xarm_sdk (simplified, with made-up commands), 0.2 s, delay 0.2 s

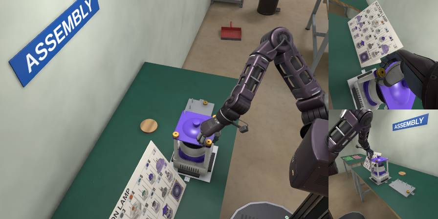R 431 -9 257, 0 0 -100, 84 54 0, 30, tips 13 18 104, 20 60 105, 5 60 105, -8 33 52, -18 34 47. Base. Camera 371 609 1124, 24 -62 -74, -95 -32 -3
arm.set_servo_cartesian([430.5, -9.0, 256.5, -179.9, 0.3, 122.8])
arm.set_gripper_position(314)
arm.move_thumb(12.6, 18.1, 104.4)
arm.move_index(20.3, 60.4, 105.0)
arm.move_middle(5.0, 60.5, 105.5)
arm.move_ring(-8.0, 32.9, 52.3)
arm.move_little(-18.4, 34.1, 46.9)
base.move(0.0, 0.0, 0.0)

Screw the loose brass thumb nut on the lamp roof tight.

arm.set_servo_cartesian([431.3, -8.1, 256.5, -179.9, 0.2, 163.4])
arm.set_gripper_position(321)
arm.move_thumb(12.7, 18.6, 104.3)
arm.move_index(20.3, 60.6, 105.0)
arm.move_middle(5.0, 60.4, 105.6)
arm.move_ring(-8.0, 33.7, 55.2)
arm.move_little(-17.4, 33.0, 49.7)
base.move(0.2, 0.1, 0.0)
